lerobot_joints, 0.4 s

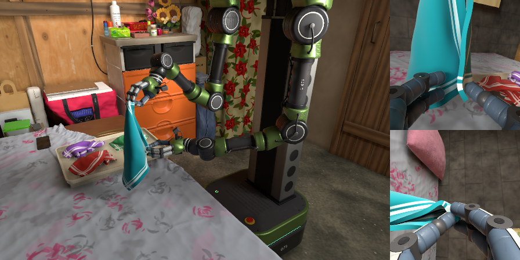R joints -3 4 132 18 -99 -19, 591 -101 880, 85 50 -17, 15 8 98, 0, tips 0 -6 146, 12 3 147, -12 4 147. L joints -33 -7 87 108 -26 -20, 540 -90 660, 95 -30 -3, -30 -95 0, 24, tips 0 22 146, 12 -20 147, -12 -20 147. Torso joints 398. Base. Camera 900 842 1192, -48 -77 -41, -85 53 0
{"right_j1.pos": -2.6, "right_j2.pos": 4.1, "right_j3.pos": 131.8, "right_j4.pos": 17.7, "right_j5.pos": -98.9, "right_j6.pos": -18.9, "right_grip.pos": 0, "right_thumb_x.pos": 0.0, "right_thumb_y.pos": -6.1, "right_thumb_z.pos": 145.5, "right_index_x.pos": 11.5, "right_index_y.pos": 2.9, "right_index_z.pos": 147.1, "right_middle_x.pos": -11.5, "right_middle_y.pos": 4.4, "right_middle_z.pos": 147.3, "left_j1.pos": -33.3, "left_j2.pos": -7.4, "left_j3.pos": 87.4, "left_j4.pos": 108.3, "left_j5.pos": -25.8, "left_j6.pos": -19.7, "left_grip.pos": 19, "left_thumb_x.pos": 0.0, "left_thumb_y.pos": 21.7, "left_thumb_z.pos": 145.6, "left_index_x.pos": 11.5, "left_index_y.pos": -19.8, "left_index_z.pos": 147.0, "left_middle_x.pos": -11.5, "left_middle_y.pos": -19.6, "left_middle_z.pos": 147.1, "t1.pos": 398.4, "forward.pos": 0.0, "left.pos": 0.0, "turn_left.pos": 0.0}

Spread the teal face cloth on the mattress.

{"right_j1.pos": -2.6, "right_j2.pos": 4.1, "right_j3.pos": 131.8, "right_j4.pos": 17.7, "right_j5.pos": -98.8, "right_j6.pos": -18.9, "right_grip.pos": 0, "right_thumb_x.pos": 0.0, "right_thumb_y.pos": 22.6, "right_thumb_z.pos": 127.5, "right_index_x.pos": 11.5, "right_index_y.pos": -21.4, "right_index_z.pos": 133.9, "right_middle_x.pos": -11.5, "right_middle_y.pos": -20.2, "right_middle_z.pos": 133.8, "left_j1.pos": -33.3, "left_j2.pos": -7.4, "left_j3.pos": 87.4, "left_j4.pos": 108.4, "left_j5.pos": -25.8, "left_j6.pos": -19.7, "left_grip.pos": 7, "left_thumb_x.pos": 0.0, "left_thumb_y.pos": 14.0, "left_thumb_z.pos": 145.6, "left_index_x.pos": 11.5, "left_index_y.pos": -10.7, "left_index_z.pos": 147.1, "left_middle_x.pos": -11.5, "left_middle_y.pos": -10.5, "left_middle_z.pos": 147.1, "t1.pos": 398.4, "forward.pos": 0.0, "left.pos": 0.0, "turn_left.pos": 0.0}
